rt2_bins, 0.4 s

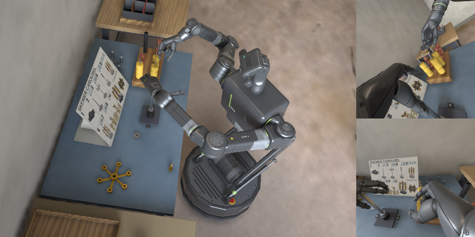R 230 -475 236, 53 44 -72, 64 -77 0, 14, tips 15 26 125, 15 68 126, 6 43 74, -10 40 66, -21 39 60. L 378 -359 194, -7 -45 -89, 16 88 -45, 96, tips 15 12 123, 21 -106 124, 4 -106 125, -13 -107 122, -28 -104 102. Base. Camera 1072 618 1626, -40 -43 -81, -82 56 11

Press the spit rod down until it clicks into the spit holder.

0 142 104 136 119 136 132 178 128 120 128 129 136 128 128 128 128 128 128 128 128 128 128 140 133 150 130 143 144 0 128 128 128 128 128 128 128 128 128 128 128 128 128 128 128 128 128 128
